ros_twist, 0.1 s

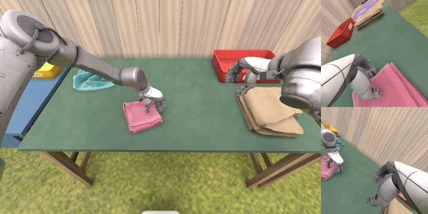R 537 -260 282, 13 13 -98, 97 19 15, 48, tips 13 19 135, 24 83 136, 6 83 135, -11 83 132. L 636 36 32, -6 17 -98, -33 93 18, 45, tips 14 -20 134, 25 -81 135, 6 -81 136, -12 -82 132. Base. Head 0 49. Camera 134 -2 634, 66 0 -76, 0 -100 0

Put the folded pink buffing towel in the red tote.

right_twist: {linear: {x: 0.000, y: 0.000, z: 0.000}, angular: {x: 0.00, y: 0.00, z: 0.00}}
right_gripper: {position: 0.048}
right_thumb: {thumb_x: 0.000, thumb_y: 0.000, thumb_z: 0.000}
right_index: {index_x: 0.000, index_y: 0.000, index_z: 0.000}
right_middle: {middle_x: 0.000, middle_y: 0.000, middle_z: 0.000}
right_ring: {ring_x: 0.000, ring_y: 0.000, ring_z: 0.000}
left_twist: {linear: {x: 0.000, y: 0.005, z: -0.014}, angular: {x: 0.00, y: 0.00, z: 0.00}}
left_gripper: {position: 0.045}
left_thumb: {thumb_x: 0.000, thumb_y: 0.000, thumb_z: 0.000}
left_index: {index_x: 0.000, index_y: 0.000, index_z: 0.000}
left_middle: {middle_x: 0.000, middle_y: 0.000, middle_z: 0.000}
left_ring: {ring_x: 0.000, ring_y: 0.000, ring_z: 0.000}
cmd_vel: {linear: {x: 0.000, y: 0.000}, angular: {z: 0.00}}
head: {pan: 0.00, tilt: 0.00}
